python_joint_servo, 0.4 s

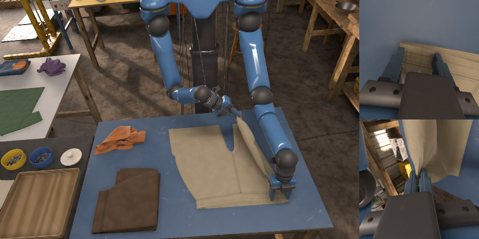R joints -36 12 117 41 -98 46, 367 171 994, -10 73 -67, 8 -67 -74, 8. L joints 12 45 45 0 -82 -4, 701 343 839, 14 3 -99, 14 -99 -1, 55. Torso joints 661. Base. Camera 1294 63 1911, -69 -13 -71, -10 99 -8
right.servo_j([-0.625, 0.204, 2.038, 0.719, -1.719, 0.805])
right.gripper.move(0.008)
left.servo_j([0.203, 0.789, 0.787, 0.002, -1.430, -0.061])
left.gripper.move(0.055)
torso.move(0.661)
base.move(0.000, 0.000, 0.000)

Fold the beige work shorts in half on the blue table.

right.servo_j([-0.625, 0.204, 2.036, 0.719, -1.719, 0.805])
right.gripper.move(0.004)
left.servo_j([0.203, 0.796, 0.760, 0.002, -1.409, -0.062])
